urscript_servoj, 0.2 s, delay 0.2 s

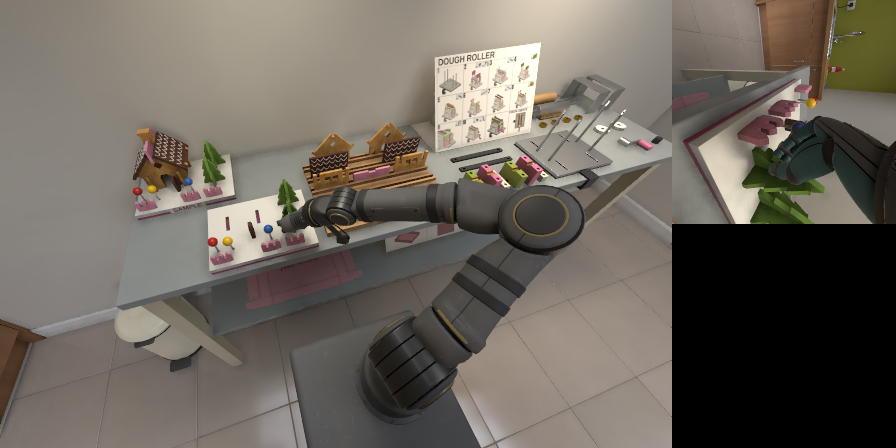R joints 76 54 89 133 -71 13 -49, 466 109 917, 68 -2 -73, -3 100 -5, 4, tips 12 30 105, 18 47 105, 4 47 106. Torso joints 506. Base. Head -18 52. Camera 10 135 1472, 59 -19 -79, -31 -95 0
servoj([1.3350, 0.9376, 1.5555, 2.3273, -1.2416, 0.2331, -0.8639])
rq_move(241)
set_thumb([0.012, 0.030, 0.105])
set_index([0.018, 0.047, 0.105])
set_middle([0.004, 0.047, 0.106])
set_torso([0.506])
set_base([0.000, 0.000, 0.0000])
set_head([-0.3136, 0.9068])

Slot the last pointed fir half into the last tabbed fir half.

servoj([1.3323, 0.9380, 1.5516, 2.3259, -1.2425, 0.2329, -0.8641])
rq_move(220)
set_thumb([0.012, 0.027, 0.105])
set_index([0.017, 0.051, 0.105])
set_middle([0.004, 0.050, 0.105])
set_base([0.000, 0.000, -0.0004])
